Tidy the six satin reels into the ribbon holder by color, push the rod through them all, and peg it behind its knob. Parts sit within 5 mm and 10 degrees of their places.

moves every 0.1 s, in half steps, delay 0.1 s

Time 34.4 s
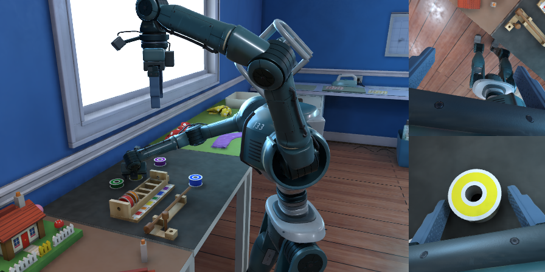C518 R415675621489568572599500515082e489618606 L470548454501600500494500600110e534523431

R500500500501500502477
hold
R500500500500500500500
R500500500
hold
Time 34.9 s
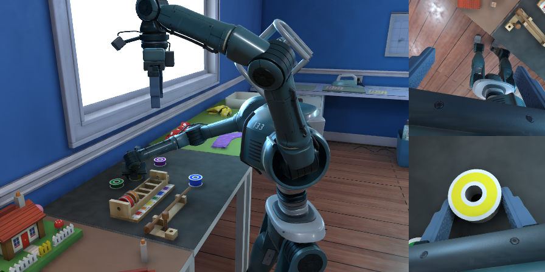C518 R415675622489568572599500515064e489618606 L470548454501600500494500600110e534523431

hold
R500500500500500500494
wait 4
R499484498e498486507
R500466496496502500500
R504444482479506501500
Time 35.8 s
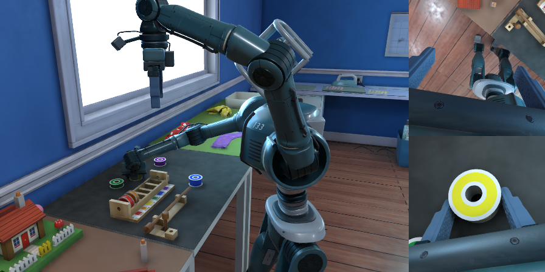C518 R415674621489568572599500515062e489617607 L470548454501600500494500600110e534523431

R511432462459510505500
R516432434439516508500
R522444409424520509500
R525458390418522509500e521496535
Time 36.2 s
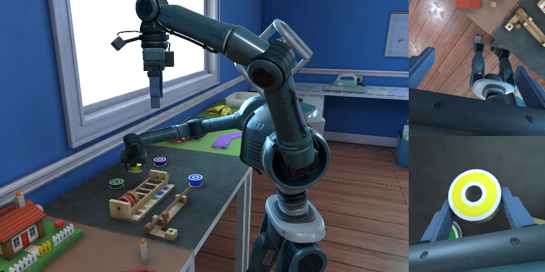C518 R417662613491585552600506507062e491611614 L470548454501600500494500600110e534523431

R526468381416522510500
R527476377416522510500
R525482373416522510500
R525488373416520510500
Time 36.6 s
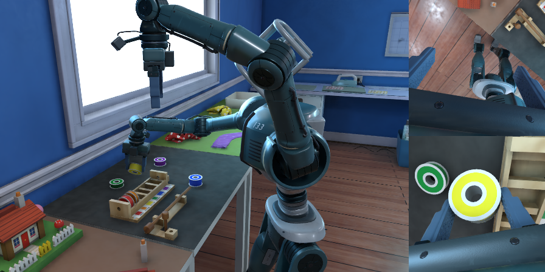C518 R422654590488599498598512486062e496613621 L470548454501600500494500600110e534523431

R525492378418520509500
R522504394428518507500
R519516412445514506500
R511528445467508504500
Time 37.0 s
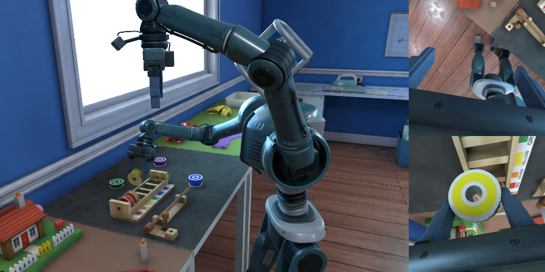C518 R427652567479586452595506469062e506625624 L470548454501600500494500600110e534523431

R505532475485504501500e516520498
R501522491
hold
R500502500500500500500
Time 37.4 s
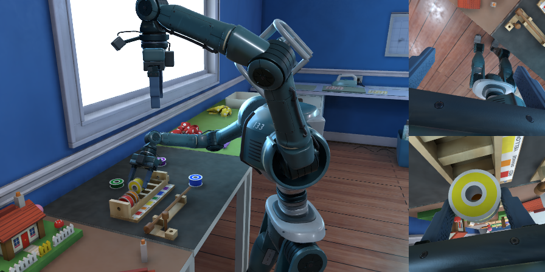C518 R429658557475573437593500463062e510631623 L470548454501600500494500600110e534523431

hold
hold
R501508502
R501518502
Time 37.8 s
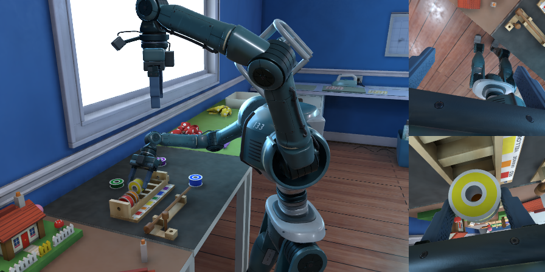C518 R429658557475573437593500463062e510631623 L470548454501600500494500600110e534523431

R498528501
R498532501
R500530500
R501522502
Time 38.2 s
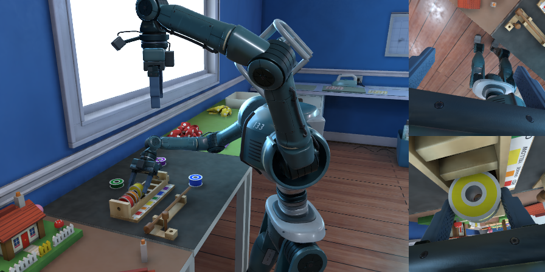C518 R429663557475573437593500463062e511633623 L470548454501600500494500600110e534523431

R500512500
hold
hold
hold
R500500500500500500520
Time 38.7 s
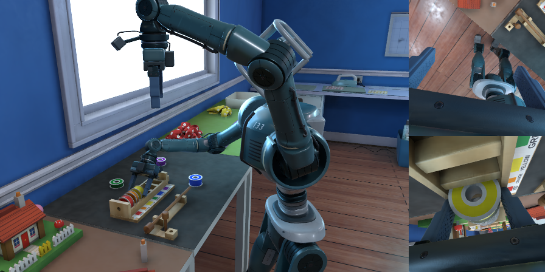C518 R429666557475573437593500463062e511634622 L470548454501600500494500600110e534523431

hold
hold
hold
hold
